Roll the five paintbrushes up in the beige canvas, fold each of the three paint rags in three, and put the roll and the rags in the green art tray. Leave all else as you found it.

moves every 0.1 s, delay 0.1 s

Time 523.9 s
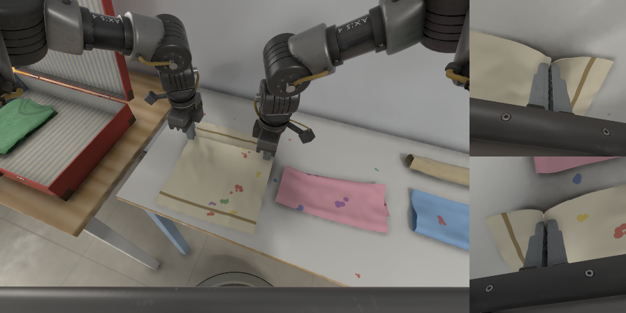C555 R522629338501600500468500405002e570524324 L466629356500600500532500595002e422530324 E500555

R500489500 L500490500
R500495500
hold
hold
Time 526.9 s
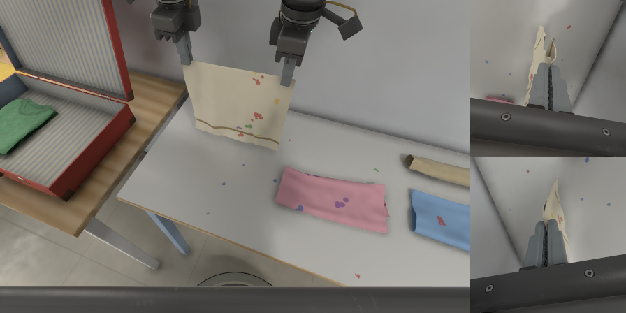C555 R527577350502600506467506406002e574492308 L470577369502600507533493594002e432500314 E500555

hold
hold
hold
hold
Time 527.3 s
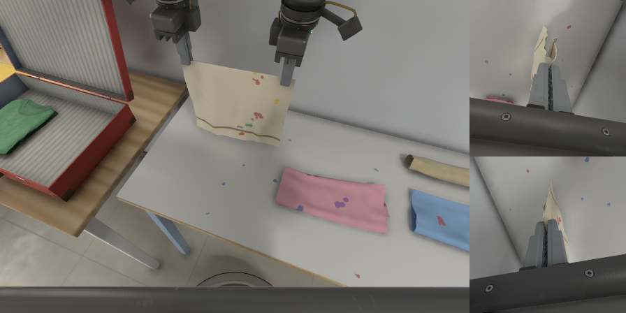C555 R526577350502600506467506406002e574492308 L470577369502600507533493594002e432501314 E500555

hold
hold
hold
hold
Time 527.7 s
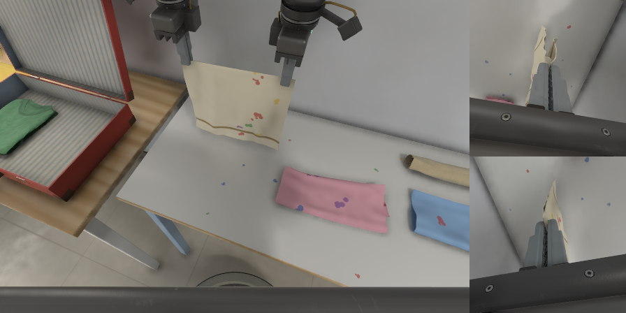C555 R526577350502600506467506406002e574492308 L470577369502600507533493594002e432501314 E500555

hold
hold
hold
hold
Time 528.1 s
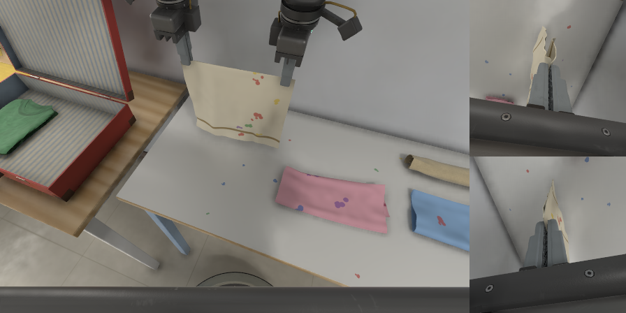C555 R526577350502600506467506406002e574492308 L470577369502600507533493594002e432501314 E500555

hold
hold
hold
hold
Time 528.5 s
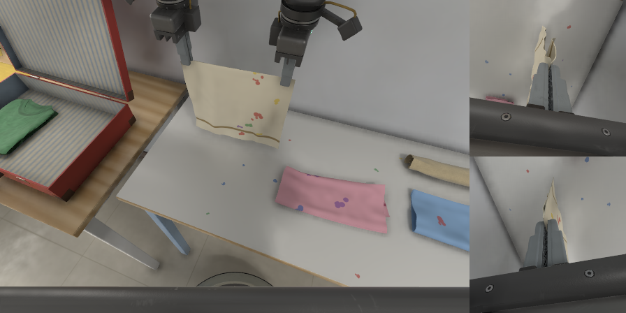C555 R526577350502600506467506406002e574492308 L470577369502600507533493594002e432500314 E500555

hold
hold
hold
R500507499 L499507499
R499514498 L499515498
